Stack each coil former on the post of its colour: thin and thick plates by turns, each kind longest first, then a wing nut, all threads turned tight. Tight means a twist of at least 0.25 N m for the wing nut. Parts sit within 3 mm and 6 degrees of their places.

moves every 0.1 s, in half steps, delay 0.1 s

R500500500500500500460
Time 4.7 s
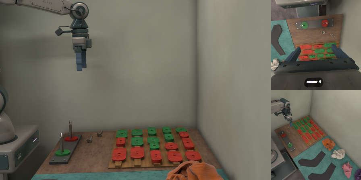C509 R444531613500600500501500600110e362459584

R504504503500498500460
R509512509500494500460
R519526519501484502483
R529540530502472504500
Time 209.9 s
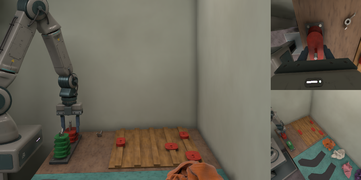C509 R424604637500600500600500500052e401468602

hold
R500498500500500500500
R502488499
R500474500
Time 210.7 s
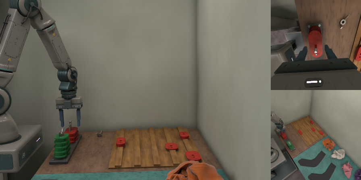C509 R425593637500600500600500500062e390463595

R571460476
R598494466
R611524461
R610538459500502500500e590532490
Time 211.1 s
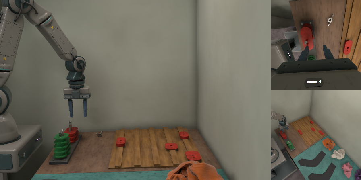C509 R440587631500600500600500500050e397465592

R604546461e594540489
R603550463
R598552466
R591548467
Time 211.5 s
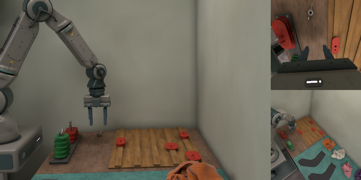C509 R462596623499600500600501499050e415474590

R582542470
R570536474
R550526483
R531516490
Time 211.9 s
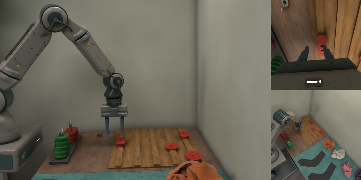C509 R478605617499600500600501499050e427482588

R513508495
hold
R500500500
hold
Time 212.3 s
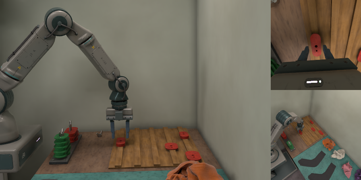C509 R481606616500600500600500499050e428483588

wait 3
R500504500
R502508499
R502516499500498500500
R503522501
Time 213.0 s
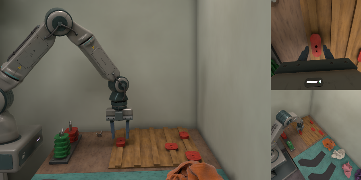C509 R481607616500600500600500499050e429484589

R501520502
R500512500
R500506500
hold
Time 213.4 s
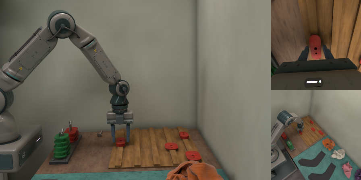C509 R481611616500600500600500500050e431486589

hold
R499500498500500500479
Re501500493
R500500500
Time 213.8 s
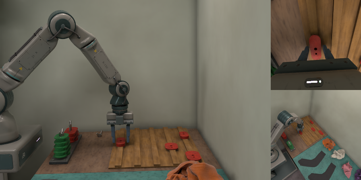C509 R481611616500600500600500500037e431486589

hold
R500498500
R500490500
R498476501
